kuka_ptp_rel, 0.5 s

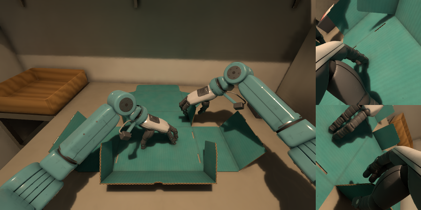R joints 77 22 -43 63 78 -77 -69, 663 -145 73, 33 0 -94, 3 100 1, 42, tips 15 18 125, 21 75 126, 4 75 125. L joints 63 10 -43 82 62 -82 -30, 545 -3 14, 2 -1 -100, -22 98 -2, 96, tips 15 11 122, 21 -105 124, 4 -113 124. Torso joints 242. Base. Head 0 36. Camera 180 0 451, 81 0 -58, 0 -100 0

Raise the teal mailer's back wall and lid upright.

R: PTP_REL {A1 5.21, A2 -7.39, A3 1.24, A4 -20.00, A5 -0.70, A6 7.13, A7 -15.89}
R: GRIP(41.2)
L: PTP_REL {A1 -0.03, A2 0.04, A3 0.02, A4 0.06, A5 0.01, A6 0.00, A7 0.00}
L: GRIP(90.2)
L: SET_middle({middle_x -0.1, middle_y 7.2, middle_z 0.7})
